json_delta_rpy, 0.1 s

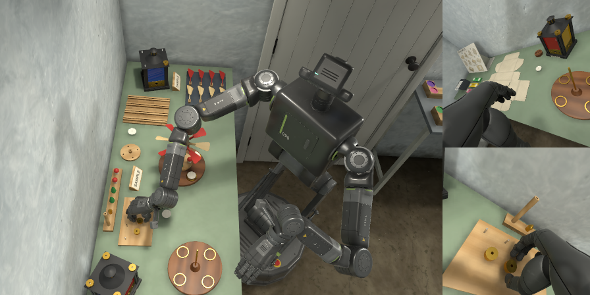R 618 -245 35, 0 0 -100, 63 -78 0, 30, tips 15 24 124, 23 69 126, 6 69 126, -10 40 66, -22 39 59. L 485 204 286, 0 0 -100, -100 0 0, 96, tips 15 12 123, 21 -106 124, 4 -106 125, -13 -107 122, -28 -104 102. Base. Camera 939 374 1521, -45 -37 -81, -74 67 10

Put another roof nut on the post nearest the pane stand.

{"right": {"position": {"x": -0.6, "y": 0.3, "z": -1.2}, "grip": 0.22, "thumb": {"thumb_x": 0.1, "thumb_y": 2.3, "thumb_z": 0.0}, "index": {"index_x": 0.0, "index_y": -2.5, "index_z": 0.0}, "middle": {"middle_x": 0.0, "middle_y": -2.6, "middle_z": 0.1}}}
